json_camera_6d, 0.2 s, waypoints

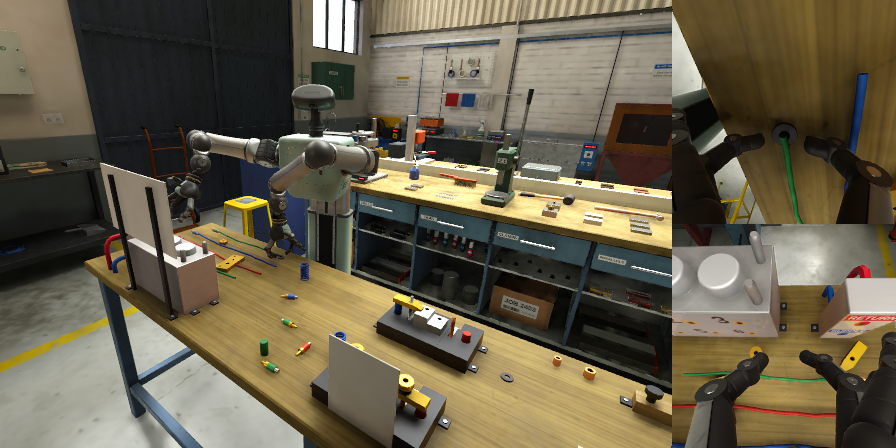R -621 -27 1350, -33 93 -17, -85 -21 49, 35, tips 0 -27 145, 23 102 129, 0 26 146, -23 101 131. L -233 136 1468, -1 94 35, -79 21 -58, 40, tips 0 30 129, 23 -102 129, 0 -27 130, -23 -102 129. Base. Camera 655, 2 -94 -35
{"right": {"position": [-0.621, -0.027, 1.350], "rotation": [-0.421, -0.308, -0.853, -0.845, -0.207, 0.492], "gripper": 0.035, "thumb": [0.000, -0.027, 0.145], "index": [0.023, 0.102, 0.129], "middle": [0.000, 0.026, 0.146], "ring": [-0.023, 0.101, 0.131]}, "left": {"position": [-0.233, 0.136, 1.468], "rotation": [0.612, 0.284, -0.738, -0.790, 0.210, -0.575], "gripper": 0.040, "thumb": [0.000, 0.030, 0.129], "index": [0.023, -0.102, 0.129], "middle": [0.000, -0.027, 0.130], "ring": [-0.023, -0.102, 0.129]}, "base": [0.000, 0.000, 0.000]}

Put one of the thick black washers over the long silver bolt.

{"right": {"position": [-0.621, -0.028, 1.350], "rotation": [-0.421, -0.309, -0.853, -0.845, -0.208, 0.492], "gripper": 0.035, "thumb": [0.000, -0.027, 0.145], "index": [0.023, 0.102, 0.129], "middle": [0.000, 0.025, 0.146], "ring": [-0.023, 0.104, 0.128]}, "left": {"position": [-0.233, 0.141, 1.470], "rotation": [0.613, 0.283, -0.738, -0.790, 0.203, -0.579], "gripper": 0.040, "thumb": [0.000, 0.029, 0.129], "index": [0.023, -0.103, 0.129], "middle": [0.000, -0.027, 0.130], "ring": [-0.023, -0.102, 0.129]}, "base": [0.000, 0.000, 0.000]}
